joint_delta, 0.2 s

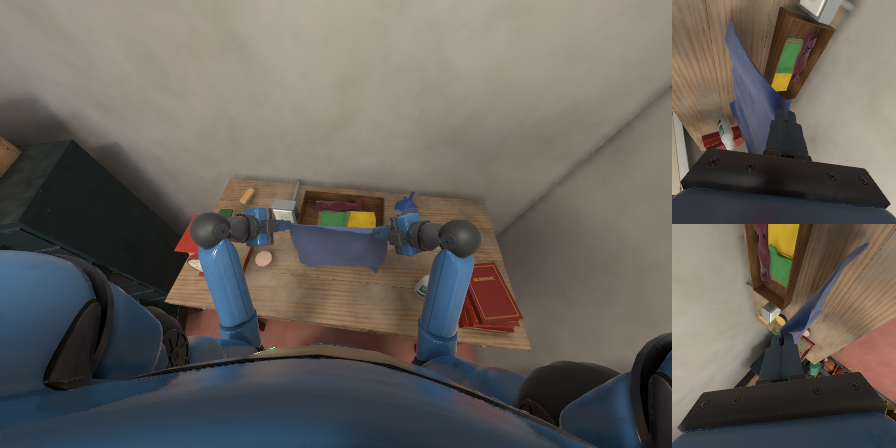R joints -3 2 142 36 -106 -96, 443 -73 353, 43 58 -69, -69 -29 -67, 4. L joints 18 -3 144 37 -106 -85, 443 199 339, 58 -41 -70, 81 16 57, 3. Torso joints 832. Base. Camera 101 8 885, 55 7 -83, 12 -99 0

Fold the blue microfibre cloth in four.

R515478500536508486501 L545497486578476500501 B500500500
